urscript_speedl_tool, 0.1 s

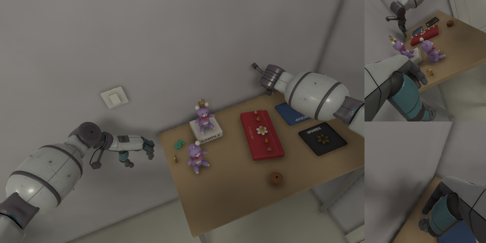R 318 813 809, -13 95 27, 89 -1 45, 3, tips 21 40 153, 24 73 155, 9 54 81. L -299 759 455, 0 100 0, -90 0 -44, 61, tips 21 -17 153, 30 -98 155, 6 -99 154. Base. Camera 872, -13 76 63, 99 16 0

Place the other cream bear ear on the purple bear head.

speedl(in_tool([-0.016, -0.228, -0.095, 0.07, 0.00, -0.16]), a=5) # right
rq_move(255) # right
set_thumb([0.000, 0.000, 0.000]) # right
set_index([0.000, 0.000, 0.000]) # right
set_middle([0.000, 0.000, 0.000]) # right
speedl(in_tool([0.000, 0.000, 0.000, 0.00, 0.00, 0.00]), a=5) # left
rq_move(123) # left
set_thumb([0.000, 0.000, 0.000]) # left
set_index([0.000, 0.000, 0.000]) # left
set_middle([0.000, 0.000, 0.000]) # left
set_base([0.000, 0.000, 0.00])
